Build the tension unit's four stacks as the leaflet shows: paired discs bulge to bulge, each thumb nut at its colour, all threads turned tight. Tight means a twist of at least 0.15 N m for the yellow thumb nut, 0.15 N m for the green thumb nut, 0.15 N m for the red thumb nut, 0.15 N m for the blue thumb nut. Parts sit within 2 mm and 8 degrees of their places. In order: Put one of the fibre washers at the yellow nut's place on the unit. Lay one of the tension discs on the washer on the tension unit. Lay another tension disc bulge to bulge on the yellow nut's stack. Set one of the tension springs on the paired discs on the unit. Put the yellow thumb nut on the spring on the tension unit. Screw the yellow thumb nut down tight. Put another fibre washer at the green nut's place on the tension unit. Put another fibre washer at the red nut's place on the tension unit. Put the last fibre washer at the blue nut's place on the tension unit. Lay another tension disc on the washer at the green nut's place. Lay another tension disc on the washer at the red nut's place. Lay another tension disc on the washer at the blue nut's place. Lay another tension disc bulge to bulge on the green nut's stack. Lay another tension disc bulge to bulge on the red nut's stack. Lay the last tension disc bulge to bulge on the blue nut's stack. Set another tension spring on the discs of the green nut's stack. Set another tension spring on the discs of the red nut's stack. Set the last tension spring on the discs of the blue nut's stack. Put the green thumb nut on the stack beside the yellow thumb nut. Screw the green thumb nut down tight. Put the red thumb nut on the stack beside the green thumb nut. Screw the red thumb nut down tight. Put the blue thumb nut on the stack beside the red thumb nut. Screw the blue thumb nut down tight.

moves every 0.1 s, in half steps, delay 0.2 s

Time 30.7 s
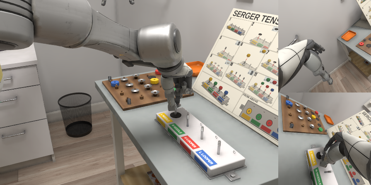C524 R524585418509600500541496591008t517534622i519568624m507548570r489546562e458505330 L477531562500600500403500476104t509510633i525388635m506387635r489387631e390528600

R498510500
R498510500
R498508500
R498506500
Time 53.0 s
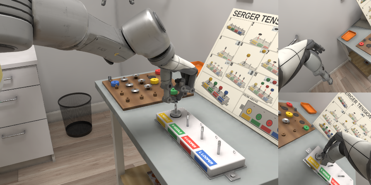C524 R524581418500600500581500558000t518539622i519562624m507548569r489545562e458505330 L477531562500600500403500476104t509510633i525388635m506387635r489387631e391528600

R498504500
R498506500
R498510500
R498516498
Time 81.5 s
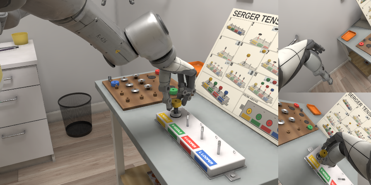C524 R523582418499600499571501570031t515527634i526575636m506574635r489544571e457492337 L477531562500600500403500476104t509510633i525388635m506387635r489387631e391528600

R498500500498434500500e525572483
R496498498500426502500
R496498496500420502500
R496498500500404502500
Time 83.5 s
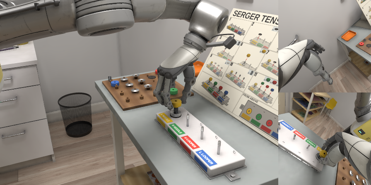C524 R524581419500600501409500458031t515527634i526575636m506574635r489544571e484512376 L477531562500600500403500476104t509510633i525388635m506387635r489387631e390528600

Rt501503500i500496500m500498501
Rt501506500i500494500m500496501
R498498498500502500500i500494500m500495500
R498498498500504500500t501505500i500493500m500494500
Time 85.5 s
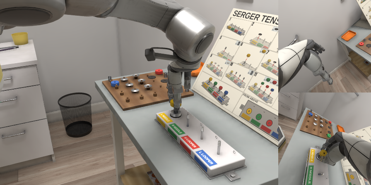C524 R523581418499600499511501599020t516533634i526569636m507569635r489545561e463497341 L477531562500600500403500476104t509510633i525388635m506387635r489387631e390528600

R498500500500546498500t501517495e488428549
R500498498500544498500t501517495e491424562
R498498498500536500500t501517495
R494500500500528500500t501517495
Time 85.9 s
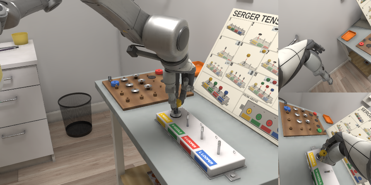C524 R523581418500600500548500588020t516533634i526569636m507568635r489546561e459483345 L477531562500600500403500476104t509510633i525388635m506387635r489387631e391528600

R496500498500524500500t502518495
R498498498502524498500t502518495
R496498500502524498500t501517495e502550460
R498498498500526500500t502517495e505546468
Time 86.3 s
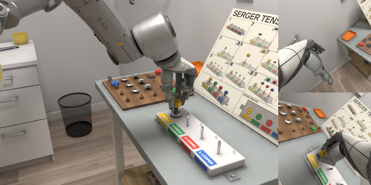C524 R523581418499600500566501575020t516533634i526569636m507568635r489546561e457482345 L478532562500600500403500476104t509510633i525388635m506387635r489387631e391528600

R498498498500526500500t502517495
R498498500500524500500t502517495
R498498500500524500500t502517495e508528490
R498498500500544500500t502517494m500493498
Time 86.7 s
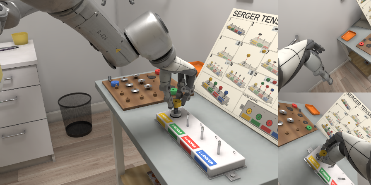C524 R523581418500600500578500562020t516533634i526569636m507568635r489546561e457490338 L477531562500600500403500476104t509510633i525388635m506387635r489387631e390528600

R498500500500578500500t502518494
R498498500500606500500t501517495i498489496e542502552
R498498502500616500500t501517495e552484582
R500498502498618500500t502517495
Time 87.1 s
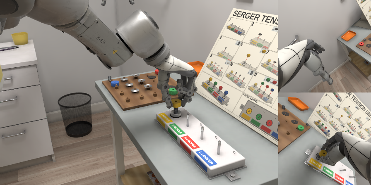C524 R523581418499600500594501533020t516533634i526569636m507568635r489546561e460495337 L477531562500600500403500476104t509510633i525388635m506387635r489387631e390528600

R500498500498618500500t502518495m499494498e553478616
R500498500498618500500t502518495
R500498500498618500500t502518494e541488616
R500498500496618502500t502519494m500495498
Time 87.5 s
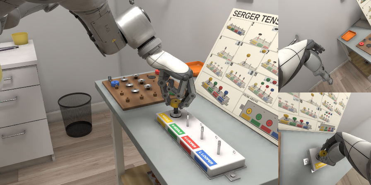C524 R523582419500600502588501453020t515532634i526568635m507567635r489546561e469492354 L477531562500600500403500476104t509510633i525388635m506387635r489387631e391528600

R500498500498618502500t502519494i499491497
R500498500498600502500t502519494
R498498498498564500500t502519494
R500498498500532500500t502519495
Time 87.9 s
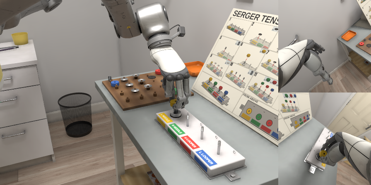C524 R523582419500600501525501403020t515531634i526568635m506567635r489546561e477491374 L477532563500600500403500476104t509510633i525388635m506387635r489387631e391528600

Rt502518495
Rt502518495i498490497
R500498498t502518494
Rt502518494
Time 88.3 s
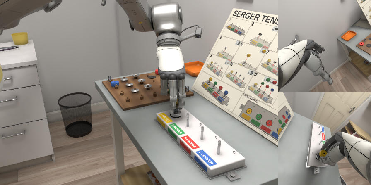C524 R523582419501600500495500400020t515532634i527568635m506568635r489546561e478493379 L477531563500600500403500476104t509510633i525388635m506387635r489387631e390528600

R500498498500498502500t501509498i499495499m500497499
R500498498500494500500t500500501i500499500m500499500
R500498498500482500500t500499500i500501500m500501500e496492500
R500498498502466500500
R500498498502442500500t500500499i500501500m500501500
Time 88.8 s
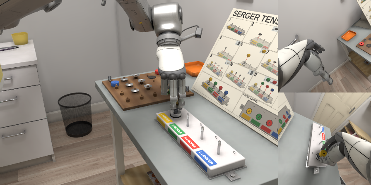C524 R523581419500600500497500400021t515531635i526569636m506568635r489546561e478493380 L477532563500600500403500476104t509510633i525388635m506387635r489387631e390528600

R498498498500412500500t500499500i500501500m500501500
R496498498500390500500t499496500i500504500m500505500
R496500498502382500500t499496500e470500407
R496500496502382500500t500498500r500499502
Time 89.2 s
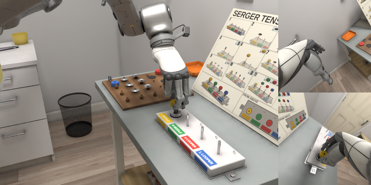C524 R524581419500600500535500406024t515529634i527570636m506570635r489546561e476491373 L477532563500600500403500476104t509510633i525388635m506387635r489387631e390528600

R496498496502384500500r500498505
R498500496502382500500t500501500i499500500r500498507e451524390
R498500496502382500500r500499506
R498500496502384500500r500500505e450516418
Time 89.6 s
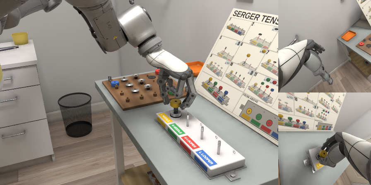C524 R523581419499600499593500463032t515526634i527574636m506575635r489545563e469492353 L477531562500600500403500476104t509510633i525388635m506387635r489387631e390528600

R498500496504386500500r500500503
R500498496504398500500r500500502e473484477
R500496496504424500500e486462511
R502494498504444500500
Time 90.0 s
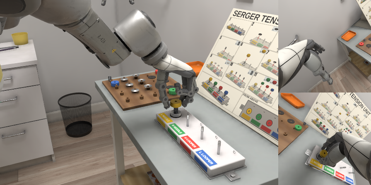C524 R523582419499600499590501543031t515527634i526574636m506575635r489544570e459495337 L477531562500600500403500476104t509510633i525388635m506387635r489387631e390528600

R504496498502454500500e506458540
R504496498500456498500e511490522
R500498498498450498500
R496500498498440500500
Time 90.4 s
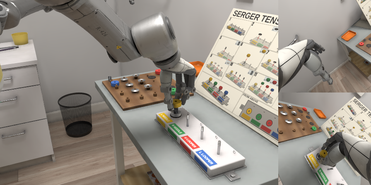C524 R523582418500600500562500579031t515527634i526574636m506575635r489544571e457487341 L477531562500600500403500476104t509510633i525388635m506387635r489387631e391528600

R496500498500432502500
R498498498500424502500
R498498500500406502500e551568528
R498498500500392502500
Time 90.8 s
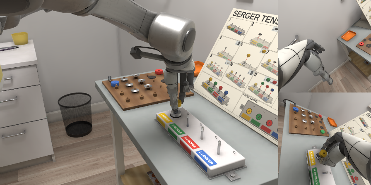C524 R524582418501600500526500597031t515527634i526574636m506575635r489544571e461497337 L477531562500600500403500476104t509510633i525388635m506387635r489387631e391528600

R498500502500382502500e570556579
R498500500500380502500
R498498500498382500500e563536603
R498500498496382500500
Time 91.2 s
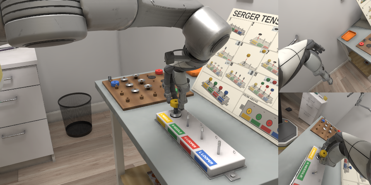C524 R524581418501600501456500590031t515527634i526574636m506575635r489544571e471509345 L477531562500600500403500476104t509510633i525388635m506387635r489387631e390528600

R498500500496382500500e543514608
R498500500496382500500
R498498500496382498500e522498581
R498498498496392498500e515484569
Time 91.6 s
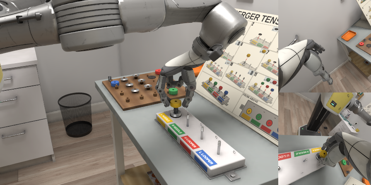C524 R524582419500600502404500528031t515527634i526574636m506575635r489544571e481515364 L477531562500600500403500476104t509510633i525388635m506387635r489387631e390528600

R500498498496432498500e506478548
R500498496496472498500
hold
hold
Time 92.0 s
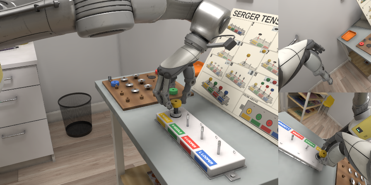C524 R523581419500600502408500460031t515527634i526574636m506575635r489544571e484512375 L477532563500600500403500476104t509510633i525388635m506387635r489387631e390528600

R498498496498500500500
hold
R498498498
Rt500503500i500497500m500498500
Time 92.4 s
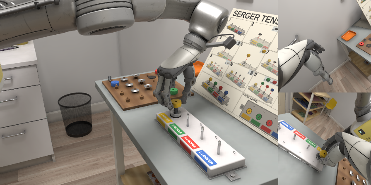C524 R524581419500600501410500457031t515527634i526574636m506575635r489544571e484511376 L477531562500600500403500476104t509510633i525388635m506387635r489387631e390528600

Rt501505500i500494500m500495500
R498500498500502500500t501505500i500494500
R498498498500504500500t501505500i500494500m500495500e500498508
R498498498500508500500t500501499i500498499m500499499
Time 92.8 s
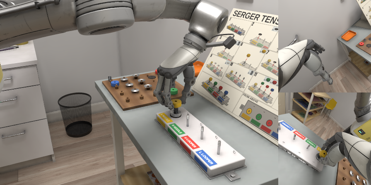C524 R524581419500600500410500457026t515530634i526571636m506572635r489544571e484511376 L477531562500600500403500476104t509510633i525388635m506387635r489387631e390528600

R498498498500516498500t501508497i499495498m500497498r500500499
R500500498500532500500t501514495i499493497m500494497r500500497
R500498498500566500500t502518495i498491497m500492497e497506484
R498498496502598500500t501516496r500500497e490498460
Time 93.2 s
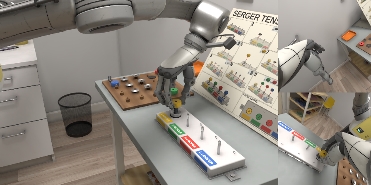C524 R523582419500600500407500463022t515531634i526568636m506570635r489544571e484511376 L477532562500600500403500476104t509510633i525388635m506387635r489387631e390528600

R498498496502614500500t501515496r500500497
R498498496502618500500t501515496r500500497e475486427
R498498496502618500500t501515496r500500497e466492409
R498498498502618500500t501515496r500501497
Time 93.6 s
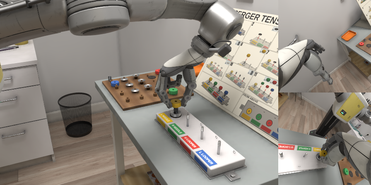C524 R524582419500600500401500512020t516533634i526568635m506570635r489544567e482510368 L477532562500600500403500476104t509510633i525388635m506387635r489387631e390528600

R498498498502618500500t501515496r500501497
R498498498502618500500t501515496r500501497e440460419
R498498498502620498500t501515496r500501498
R498498498502612498500t501515495r500501499e444432462
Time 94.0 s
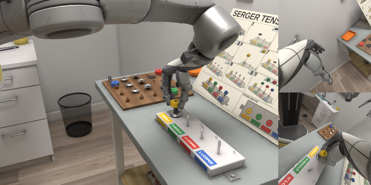C524 R523582418500600499441500581020t516533634i526568635m506570635r489544563e473506349 L477531562500600500403500476104t509510633i525388635m506387635r489387631e390528600

R498498498502582498500t501515495r500501499
R498498498502554498500t501515495
R498498500502538498500t501515495e487448523
R498498498500536498500t501515496e489444532
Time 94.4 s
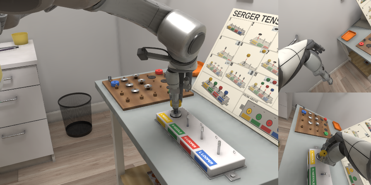C524 R523582418499600499517501599020t516533634i526568635m506570635r489546561e462494341 L477531562500600500403500476104t509510633i525388635m506387635r489387631e390528600

R498498498500534498500t501515496
R502498498500536498500t501515496e492442550
R500498496500532500500t501515496e495464532
R498498498500528500500t501515496
